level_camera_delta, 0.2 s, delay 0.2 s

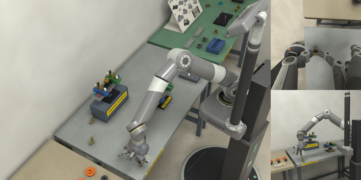R -65 1434 938, 0 100 0, -84 0 54, 10, tips 0 -18 175, 30 115 165, 0 15 178, -30 114 166. Base. Camera 1494, -4 69 72, 100 6 0

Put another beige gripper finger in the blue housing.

R507471533499490500490t500516493i500487508m500474487r500488507
